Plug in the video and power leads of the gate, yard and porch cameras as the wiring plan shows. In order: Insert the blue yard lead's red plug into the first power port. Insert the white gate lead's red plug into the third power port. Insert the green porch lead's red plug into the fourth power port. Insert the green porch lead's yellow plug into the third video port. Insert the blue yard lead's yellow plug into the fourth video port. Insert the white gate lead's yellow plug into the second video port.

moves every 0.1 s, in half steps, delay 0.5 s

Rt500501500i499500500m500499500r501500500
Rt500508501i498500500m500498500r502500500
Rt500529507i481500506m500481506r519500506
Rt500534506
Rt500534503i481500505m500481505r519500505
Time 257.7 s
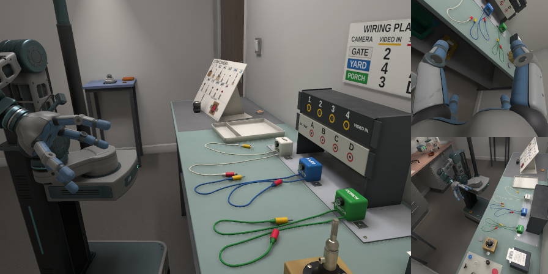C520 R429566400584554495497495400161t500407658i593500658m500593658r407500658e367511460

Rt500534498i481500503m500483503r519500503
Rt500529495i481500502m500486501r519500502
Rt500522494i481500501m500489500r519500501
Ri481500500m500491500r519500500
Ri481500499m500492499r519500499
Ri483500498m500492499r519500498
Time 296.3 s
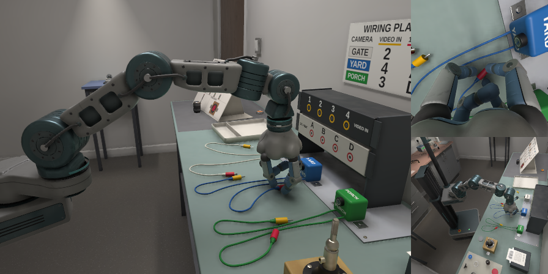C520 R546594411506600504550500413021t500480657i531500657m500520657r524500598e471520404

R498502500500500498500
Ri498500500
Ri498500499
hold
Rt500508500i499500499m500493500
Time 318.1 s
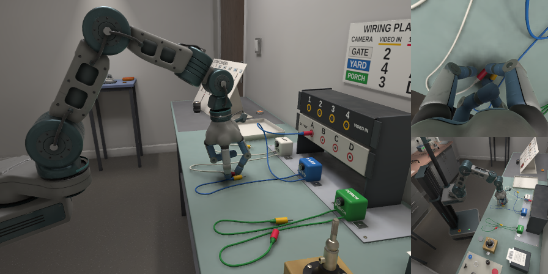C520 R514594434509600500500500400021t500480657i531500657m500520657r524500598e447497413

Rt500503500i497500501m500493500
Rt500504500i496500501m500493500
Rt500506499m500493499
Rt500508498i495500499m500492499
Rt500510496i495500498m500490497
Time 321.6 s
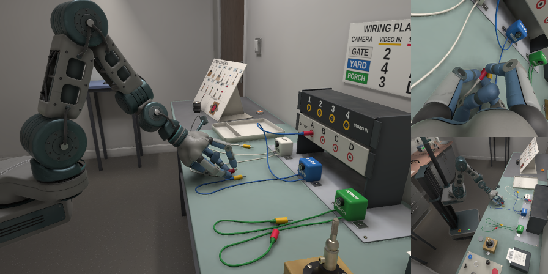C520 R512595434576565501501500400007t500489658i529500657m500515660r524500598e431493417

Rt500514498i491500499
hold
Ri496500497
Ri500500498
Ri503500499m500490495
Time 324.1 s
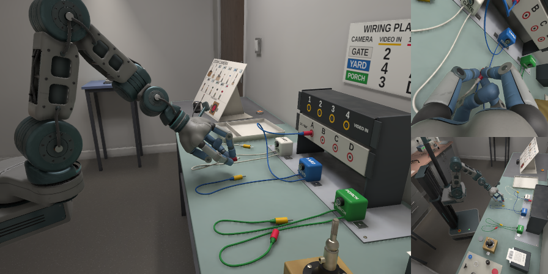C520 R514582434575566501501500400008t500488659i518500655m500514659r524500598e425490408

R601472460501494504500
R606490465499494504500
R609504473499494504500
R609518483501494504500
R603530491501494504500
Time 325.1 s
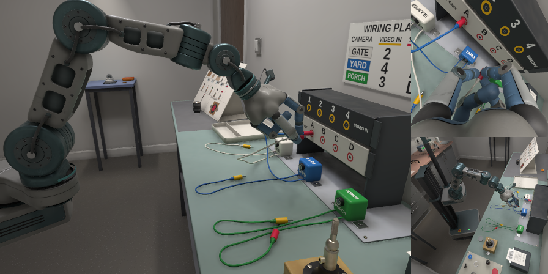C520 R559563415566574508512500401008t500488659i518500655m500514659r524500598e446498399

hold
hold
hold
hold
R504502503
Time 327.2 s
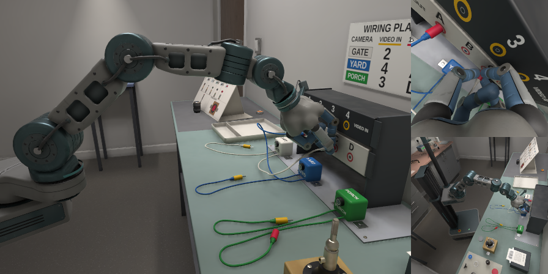C520 R576570416565575511516501401008t500488659i515500656m500515659r524500598e463510402

R498504502501500494500e489496492
R498502500501500494500i504500500e491494494
Ri507500500e498498498
Ri507500500m500493497
Ri506500499
Ri500500499
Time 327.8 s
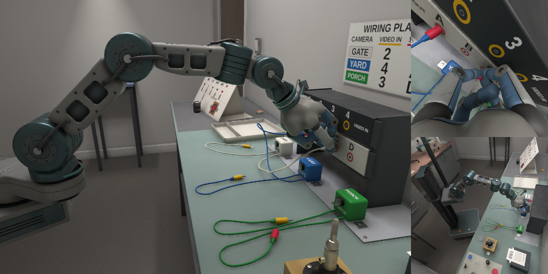C520 R576569417566574511516500401008t500489658i514500657m500516659r524500598e462510401

Ri497500500
hold
R500500498
hold
hold
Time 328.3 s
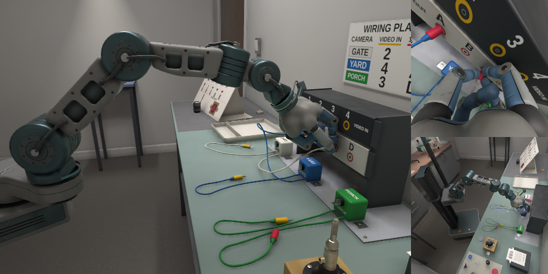C520 R576570417568572511516500401008t500489658i521500657m500516659r524500598e461509400

hold
hold
Rt500490498m500504500
Rm500506500
Rt500490498m500507500
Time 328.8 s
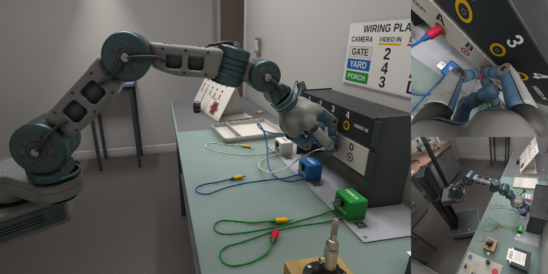C520 R576570417568573511516500401008t500489658i518500657m500517659r524500598e461509400

Rt500493500m500503499
Rt500498501m500499499
Rt500501502
Rm500498499
Rt500502500
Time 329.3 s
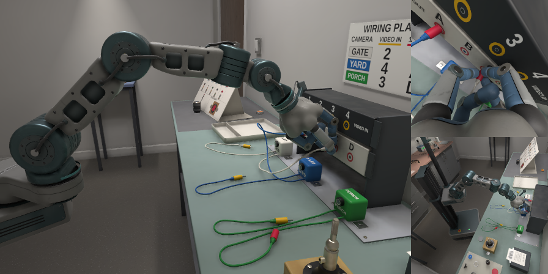C520 R576570416568572511516500401017t500483656i518500657m500519659r524500598e461509400

hold
Rt500501500
hold
hold
R489502496501500492500
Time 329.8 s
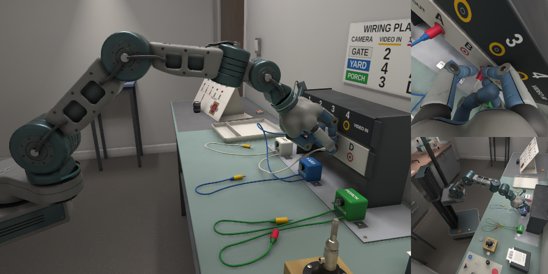C520 R576570416568572511516500401021t500480657i518500657m500520657r524500598e461509400

R481506492503500484500
R479508490504500480500
R487510494501500482500i499500500
R494506499500500488500
hold
Ri497500500
R500500500
Ri497500499
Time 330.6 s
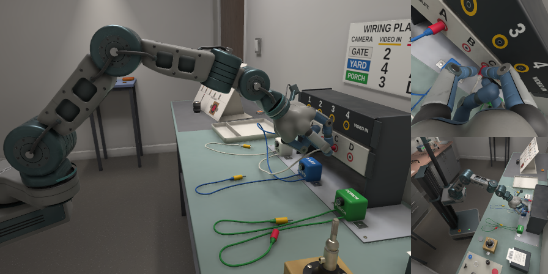C520 R573570415574566512516500401021t500480658i519500657m500520657r524500598e456506398

hold
Ri498500498
Rt500510500i507500499m500493500
hold
Ri508500500m500493500
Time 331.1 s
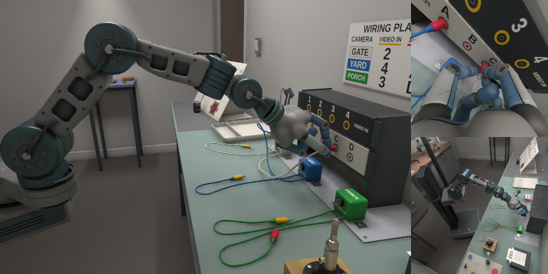C520 R572571415578561512516500401021t500480658i517500658m500520657r524500598e455505397

Ri504500501m500494500
Rt500504499i501500501
Rt500505498m500494499
Rt500506497m500493498
Rt500506497m500491497
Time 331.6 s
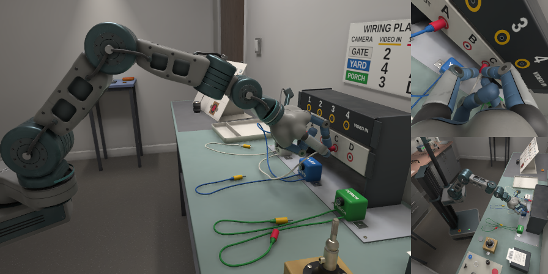C520 R572571415578562512516500401010t500487658i521500657m500516658r524500598e455505397

Rt500507496m500489495
Rm500488494
Rm500487493
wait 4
R502500502
hold
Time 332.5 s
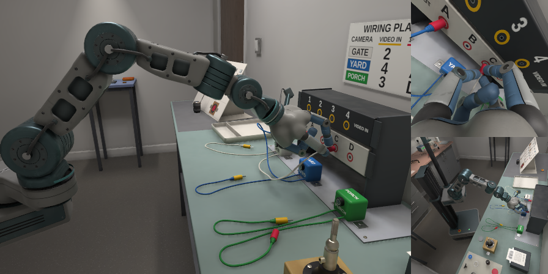C520 R572571415578562512516500401002t500490658i524500658m500510659r524500598e455505397

hold
R503496507502500500500
R504494509
R510496510
R515498507
R521500506t500501500m500499499
R523502506m500499498
R519502506t500502499
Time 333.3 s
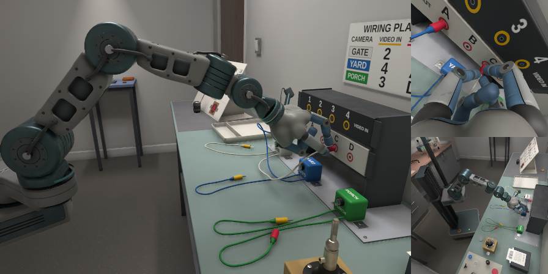C520 R572571416578562513516500401002t500490658i524500658m500510658r524500598e455505398

Rt500503499m500497498
Rt500503499m500495498
Rt500503499m500493498
hold
hold
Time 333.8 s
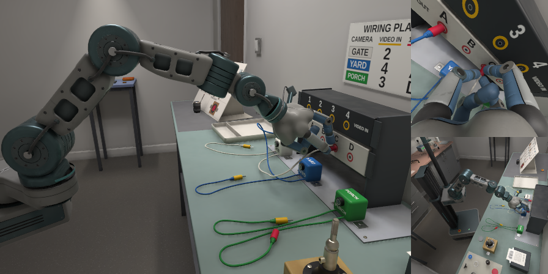C520 R574570416577562513516500401002t500490658i524500658m500511657r524500598e456506398

hold
R516502503
R513502505
R508502503
R504502503
R500502502
R500502502t500501499m500497499
Rt500502499m500495499
Rm500494498
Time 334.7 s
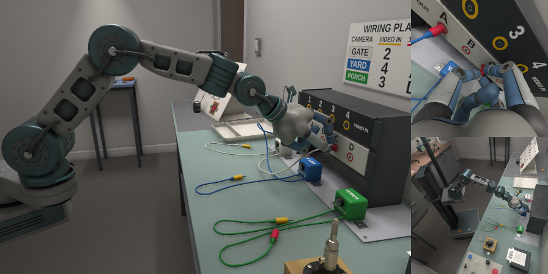C520 R574570416577562513516500401002t500490658i524500658m500511658r524500598e456506398

Rt500504499m500492497
Rt500493499i506500500m500503499
Rt500490498m500507500
Rt500490498m500507500
Rt500491500m500507500
Rt500497501m500506500
Rt500500501m500503500
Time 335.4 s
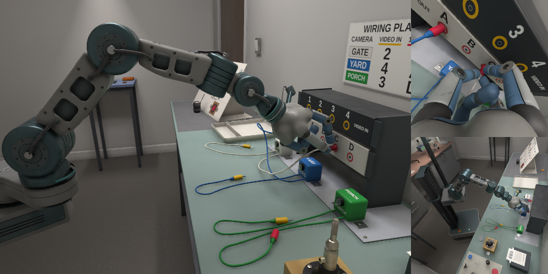C520 R573570416578562513516500401004t500488658i525500658m500511658r524500598e455506398

Rt500503501m500501500
hold
Rm500499499
hold
hold
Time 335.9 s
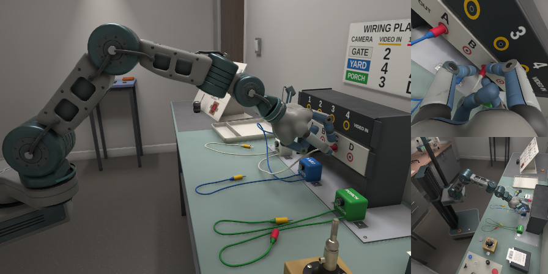C520 R574570417578562513516500401024t500477657i530500658m500520658r524500598e456506398

R483486495495492505500
R464472485490484512500
R439464466487476518500
R423468455486472520500
R418476438486470522500
R421486431486470522500
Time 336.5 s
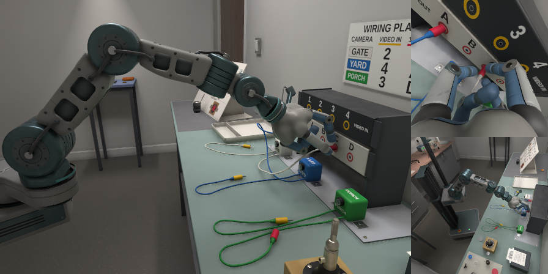C520 R573570416577562513517500401021t500480658i530500658m500519657r524500598e456506398

R429500422484470521500e476496445
R434508417484470521500
R441516412485470524500
R448524409485470524500
R456532408484470521500
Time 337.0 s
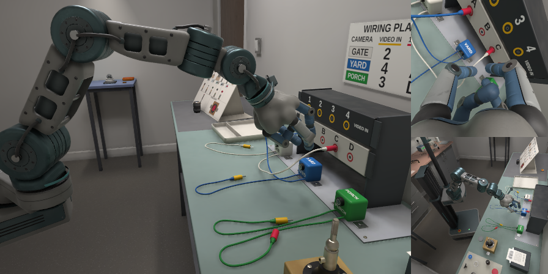C520 R553563404561577521542492409021t500480658i530500658m500519657r524500598e443498386

R462538408484472521500
R470550411484472521500
R481560417486470522500
R490566433486470522500
R501568451484472521500
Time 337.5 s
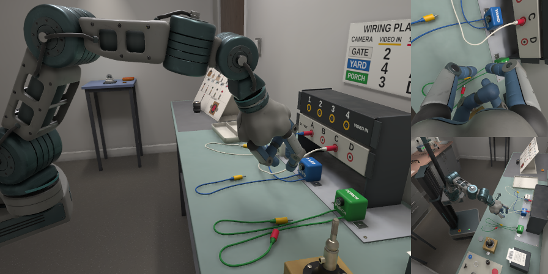C520 R538567383541588523564491424021t500480658i530500658m500519657r524500598e442499376

R506558477484476519500e553560502
R507542493487480514500e540550505
R504522501492488509500
hold
hold
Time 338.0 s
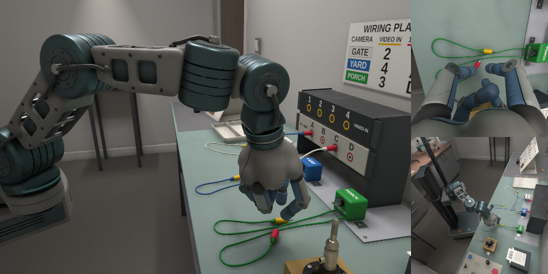C520 R532581362517597518583496445021t500480658i530500658m500519657r524500598e452510366

hold
hold
R500506512498500500500
R500512522496500501500
R498514522493500503500
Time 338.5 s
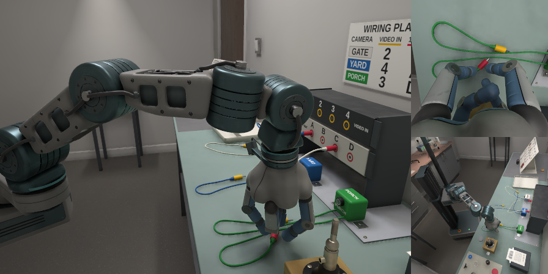C520 R532589360506599513590500456021t500480658i530500658m500519657r524500598e460521366

R499516514493500503500
R499514506
R500512502
R501510504
R501508506
R501506504i501500500
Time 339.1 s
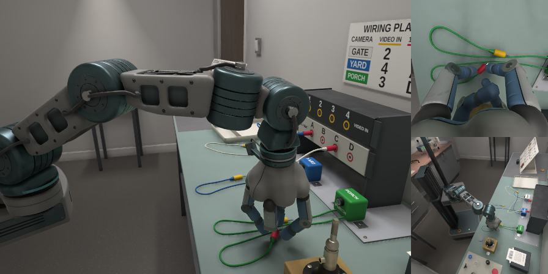C520 R532591363505599510590500456021t500480658i530500658m500519657r524500598e459521368

Ri502500500
hold
Ri503500500
hold
Ri501500500
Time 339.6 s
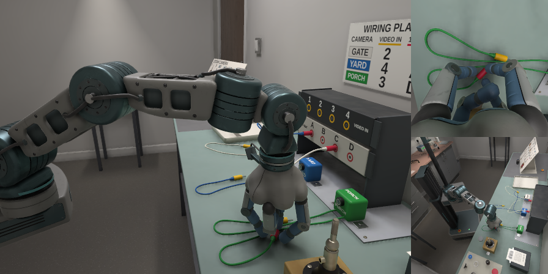C520 R532594365504600508590500456021t500480658i530500657m500519657r524500598e459522369

Ri499500500
Ri498500500
R502502498500500498500
R502502498509500496500i497500500
R503502496516500491500i497500500
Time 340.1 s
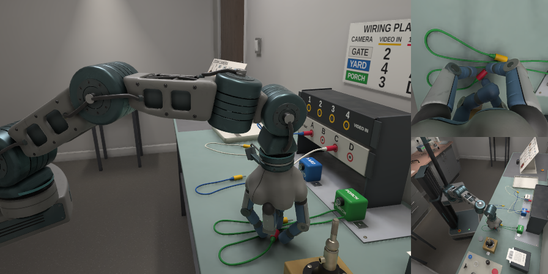C520 R532594365504600508590500456021t500480658i533500657m500519657r524500598e459522369

R503500496520502489500i499500500
R503500496520502489500
R511500494513506494500i501500500
R516500491504512499500
R518500493502512500500
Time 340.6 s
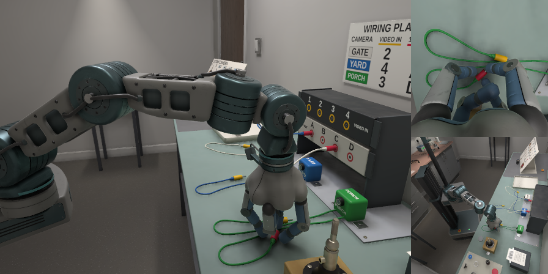C520 R532594365506599512590500456021t500480658i530500657m500519657r524500598e459521366

R511498494498510500500
R503490492489506506500
R492484497482500511500
R496490501
hold
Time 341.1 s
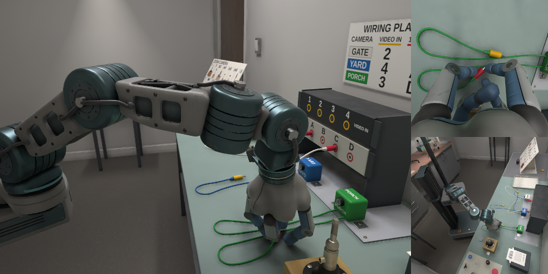C520 R535594363513597522587500450021t500480658i530500657m500519657r524500598e461523363

R500498498
hold
R500500502498502502500
R497500504495510503500
R495500505493516505500
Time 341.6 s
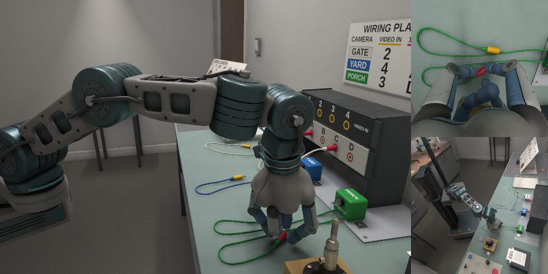C520 R535592362509599514585500448021t500480658i530500657m500519657r524500598e461523366

R495498503491520504500
R497500504493518505500e496502511
R499506504495510503500
R500510500
R502510502
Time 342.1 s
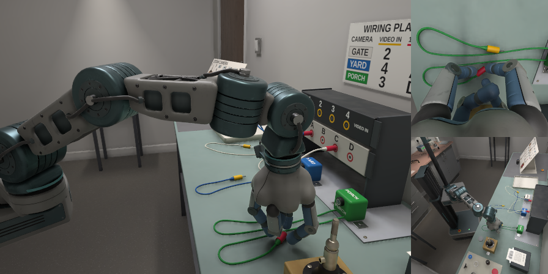C520 R535592362508599511583500444021t500480658i530500657m500519657r524500598e460522368

R501508504
R502506502
Ri501500501
Ri501500501
hold
